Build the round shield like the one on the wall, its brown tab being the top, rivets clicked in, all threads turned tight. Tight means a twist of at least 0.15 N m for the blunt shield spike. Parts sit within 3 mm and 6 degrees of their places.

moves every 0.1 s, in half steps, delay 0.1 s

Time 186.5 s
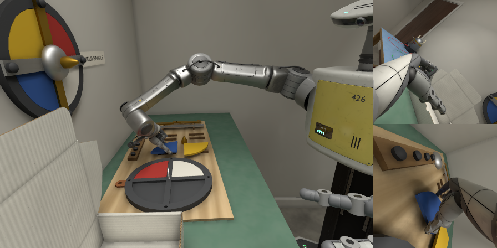C520 R470604465554582521471495595062t510497634i516602636m507548570r489546562e512521473 L536550300406498534533509594104t509510633i525388635m506387635r489387631e643624296

R502490501t499506501
R502476501t499506501
R502466501501502503500t499505501
R504466501502508505500t499505501
R504464501507518511500t498505500
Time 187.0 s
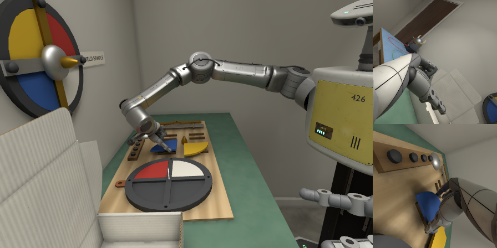C520 R470601464553582521471495596061t510498635i516602636m507548570r489546562e513518474 L536550300406498534533509594104t509510633i525388635m506387635r489387631e643624296

R504458501511530517500t498505500
R504450499517542525500t498505500e503482486
R508442496519550530500t498505501
R512446485518556532500t498505501
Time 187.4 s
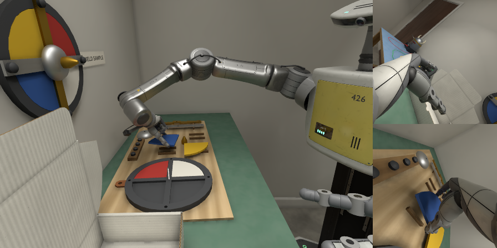C520 R470593464547587517492485599061t510498634i516602636m507548570r489546562e514515474 L536550300406498534533509594104t509510633i525388635m506387635r489387631e643624296

R515460476515558531500t498505501e502484477
R518476462511560529500t498505500e500484468
R522486448509562529500t498505500e498492474
R525494441509564529500t498505500e496506486
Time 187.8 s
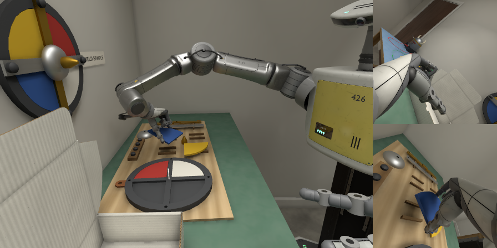C520 R472585459532594511536478591060t510498635i516601636m507548570r489546562e515510470 L536550300406498534533509594104t509510633i525388635m506387635r489387631e643624296

R526498439509564529500t498505500e498506493
R526500439503564527500t498505500
R526500439498564525500t498505500
R527500440494566523500t498505501i501494501
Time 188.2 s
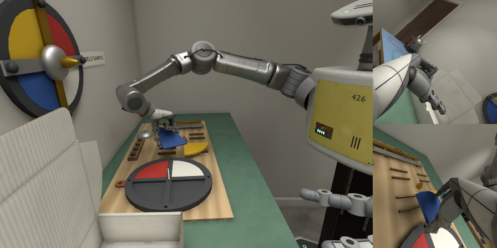C520 R476584446515599506576485563060t510498634i516601636m507548570r489546562e515509470 L536550300406498534533509594104t509510633i525388635m506387635r489387631e643624296

R527500440491566525500t498505501
R526498437490566524500t498506500i500494500
R526498437488566523500t498506500i500495500e514482539
R526498437484566522500t498506500e516482544
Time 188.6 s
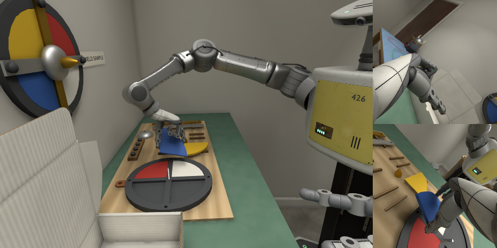C520 R480584433498600499597502522059t510498634i517600636m507548570r489546562e516507477 L536550300406498534533509594104t509510633i525388635m506387635r489387631e643624296

R526500437478564520500t498507501i500494501e518486551
R528500438474564519500t498507501e521490556
R526500439473564518500t498507500e523490557
R526498437473564518500t498507500i500494500
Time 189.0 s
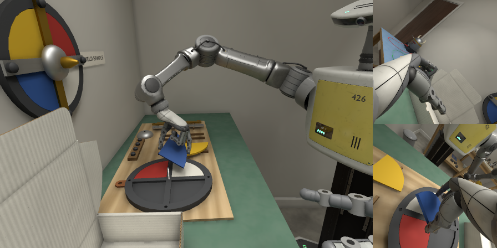C520 R484584420482598493596516475059t510499634i517600636m507548570r489546562e521503486 L536550300406498534533509594104t509510633i525388635m506387635r489387631e643624296

R526500437471562517500t498506500
R526500437467560516500t498506500
R526500439463558515500t498506501
R525502441459558513500t498504501i500497501m500500501r500500501
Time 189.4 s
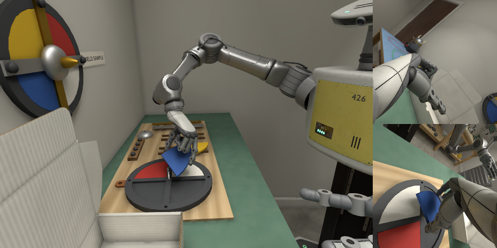C520 R489584407466593487573517433058t510499634i517600636m507548570r489546562e525500496 L536550300406498534533509594104t509510633i525388635m506387635r489387631e643624296

R524506443459558513500t498503500i500498500m500500502r500499502
R524518449464550513500t498503500m500500503r500499503
R522536455471538511500t498506500i500495500
R516550467481524506500t498506501m501500500r500501500
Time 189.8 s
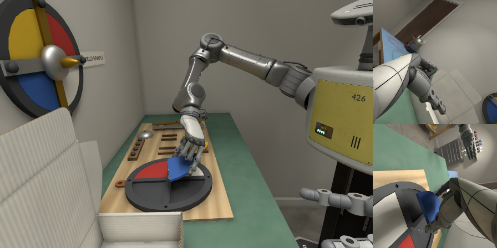C520 R492586395451585481539501408059t510499634i517600636m506548572r489545563e527500499 L536550300406498534533509594104t509510633i525388635m506387635r489387631e643624296

R508558484t498505500
R506548496497502503500t498504500i500496500m500499500r500500501
Rt498503500i500497500m500499502
Rt499503500i500498500m500500503r500499502
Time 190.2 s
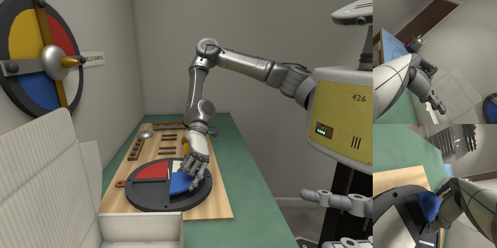C520 R494597390447582480528495404058t510499634i517600635m507548572r489546564e522506494 L536550300406498534533509594104t509510633i525388635m506387635r489387631e643624296

R504498501t499502500m500500503r500499502
Rt499502500r500499502
R501504503t499502500i499498500m500500502r500499502
R501514503500498500500t499502500r500500502
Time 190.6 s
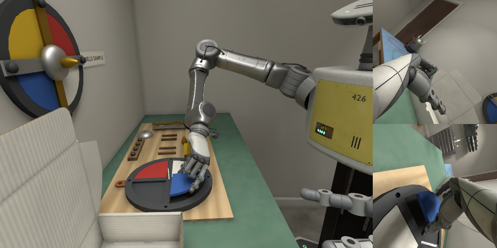C520 R494597390447582479529495404059t510498634i517600635m507547575r489544567e522507495 L536550300406498534533509594104t509510633i525388635m506387635r489387631e643624296

R503522503499498502500t499502500m500500502
R504522501t499502501i500499501
R502514501t499501500i500499500
Ri500499500m500500499r500500499
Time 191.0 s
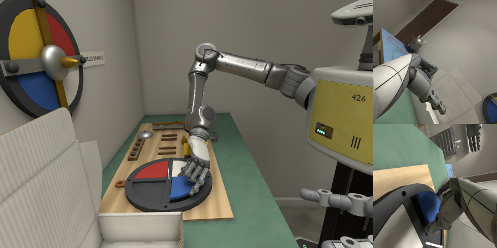C520 R494601391446582479530494405059t510498634i516601635m507547577r489544569e521511495 L536550300406498534533509594104t509510633i525388635m506387635r489387631e643624296

R502500501t500499500i500500499
Rt500499500i500501500
Rt500499500i500501500
Rt500499500i500502500
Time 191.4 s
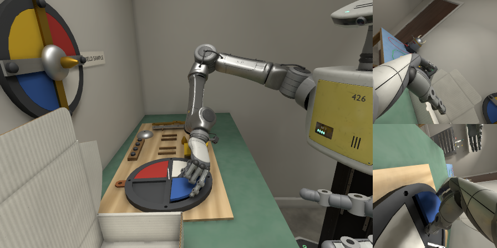C520 R494602391446582479530494405061t510497634i516601635m507547577r489544568e521512495 L536550300406498534533509594104t509510633i525388635m506387635r489387631e643624296

Rt499496500i500505500
Rt499493499i500509500m500500502r500499502
Ri500509499m500500503r500499503
Ri500504499
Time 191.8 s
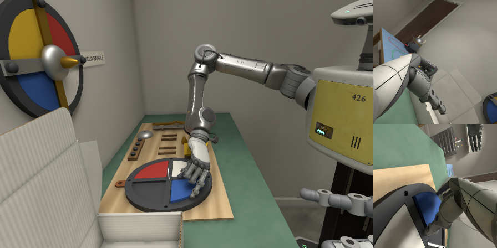C520 R494602391446582479530495405069t509492633i516608635m507547577r489544568e521512495 L536550300406498534533509594104t509510633i525388635m506387635r489387631e643624296

Rr500500502
Rt500500501
Rm500500501
hold
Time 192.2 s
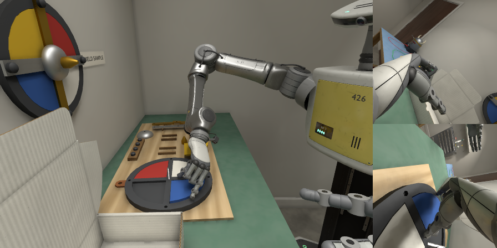C520 R494602391446582479530495405072t509489633i516608636m507547579r489543571e521512495 L536550300406498534533509594104t509510633i525388635m506387635r489387631e643624296

hold
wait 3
R499498504
R495498509
R489498513
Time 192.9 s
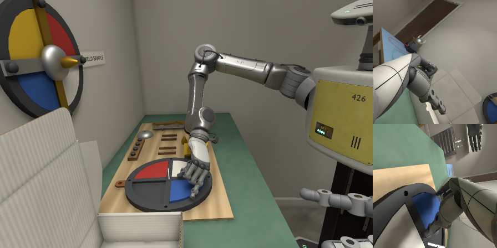C520 R494602391446582479530495405071t509490633i516608636m507547580r489543571e521512495 L536550300406498534533509594104t509510633i525388635m506387635r489387631e643624296

R489498513
R492498510
R498496506
R499486502
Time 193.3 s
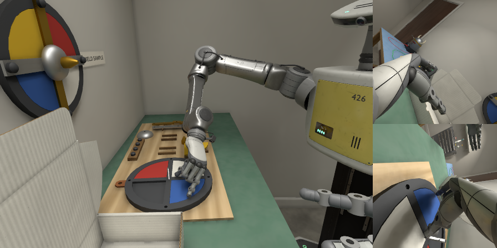C520 R492602393446582479530495405071t509490633i516608636m507547580r489543571e521514498 L536550300406498534533509594104t509510633i525388635m506387635r489387631e643624296

R502470501
R502454501
R504444501
R502452501
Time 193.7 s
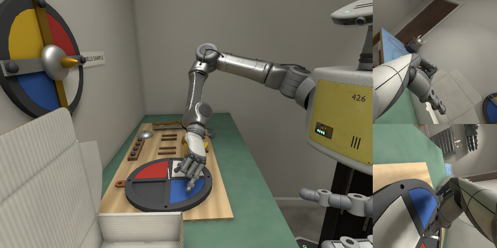C520 R491597393446581478530494405071t509490633i516608636m507547580r489543571e523510499 L536550300406498534533509594104t509510633i525388635m506387635r489387631e643624296

R502474501
hold
hold
hold
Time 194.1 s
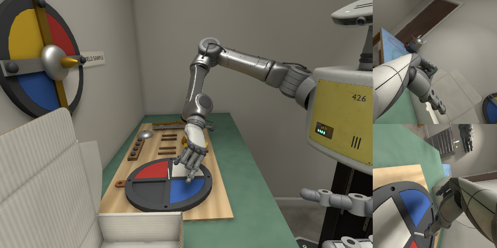C520 R491591393446582479530495405071t509490633i516608636m507547580r489543571e525505499 L536550300406498534533509594104t509510633i525388635m506387635r489387631e643624296

R505474515
R512452534499498497500
R519442562499500496500
R522452582502500494500
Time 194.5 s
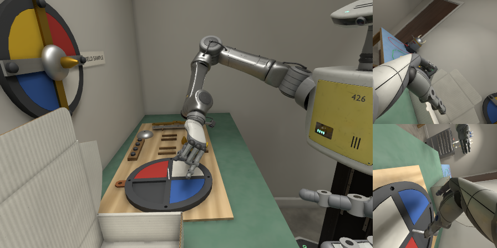C520 R492586396447582478530494405071t509490633i516608636m507547580r489543571e528503503 L536550300406498534533509594104t509510633i525388635m506387635r489387631e643624296

R526468596504500495500
R529486605506502496500
R530498608510504497500
R531498606513504498500e574504568
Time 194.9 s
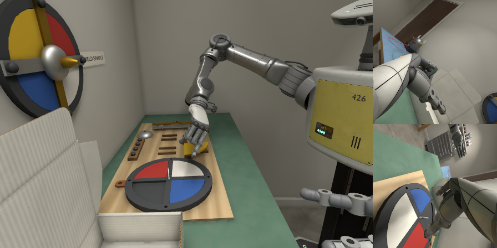C520 R497580415449584480530495405071t509490633i516608636m507547580r489543571e542500520 L536550300406498534533509594104t509510633i525388635m506387635r489387631e643624296

R531498606515504499500e577520569
R529500610515504499500e583534571
R529502610e594546575
R529502610500500500500e606548571
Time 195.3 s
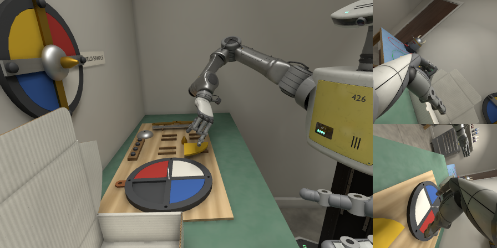C520 R503580437449585488527503404071t509490633i516608636m507547580r489543571e559504536 L536550300406498534533509594104t509510633i525388635m506387635r489387631e643624296

R531506611493498502500
R529512604490498505500
R524530583488498504500
R516540557489498502500e549508513
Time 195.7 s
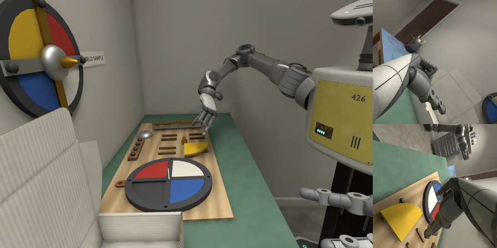C520 R509581459447584484528500404071t509490633i516608636m507547580r489543571e583513549 L536550300406498534533509594104t509510633i525388635m506387635r489387631e643624296

R507530530493498502500
hold
hold
hold
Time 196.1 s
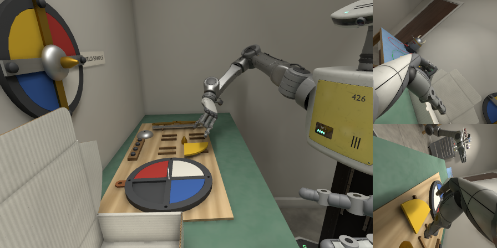C520 R511587467447582479530494405071t509490633i516608636m507547580r489543571e590514550 L536550300406498534533509594104t509510633i525388635m506387635r489387631e643624296

hold
hold
R503498499
R503498497
hold
